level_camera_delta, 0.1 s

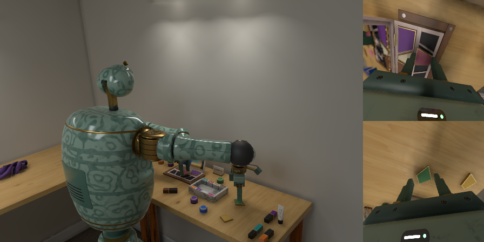R 214 792 1280, 0 100 0, -19 0 -98, 52. L -37 801 1564, 1 100 7, -68 5 -73, 40. Base. Camera 837, -2 31 95, 100 7 0

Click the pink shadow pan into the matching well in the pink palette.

R500500500 L500503500500500500460 B500500500
